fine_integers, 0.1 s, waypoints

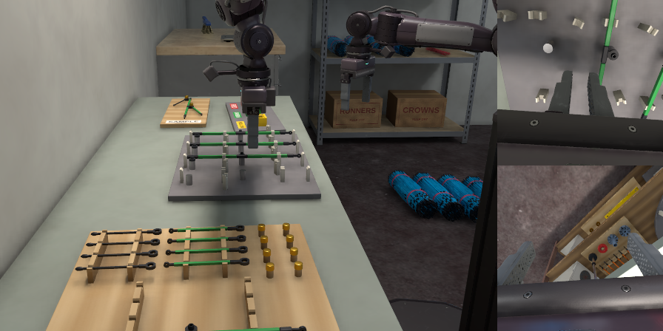R 352 -149 81, 0 0 -100, 0 100 0, 110. L 347 315 83, 0 0 -100, 65 -76 0, 18. Base. Camera -298 1130 412, 59 -73 -35, -78 -63 0
35201,-14880,8073,0,-31388,20,11000,34732,31507,8332,-29436,-10912,-78,1792,0,0,0

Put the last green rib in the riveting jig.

35176,-14866,8131,1,-31405,14,11000,29856,38513,8383,-29445,-10961,-8,1775,1,-6,2
